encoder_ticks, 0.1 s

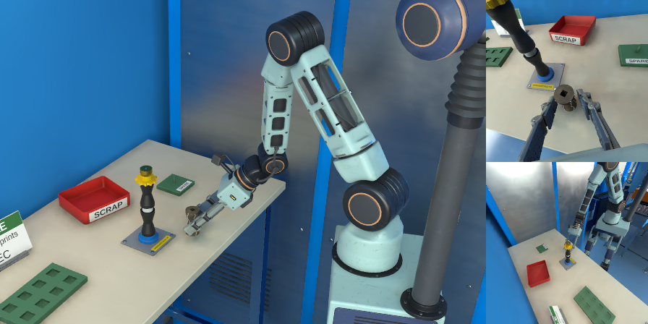R joints 26 33 -18 137 122 43 20, 456 -204 888, 68 3 -74, 5 -100 1, 49. Torso joints 370. Base. Camera 133 1187 1865, 13 -86 -49, -99 -17 4
2341,2428,1849,3610,3440,2539,2281,49,370,0,0,2048

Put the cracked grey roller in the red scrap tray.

2337,2433,1850,3607,3448,2540,2278,49,370,0,0,2048
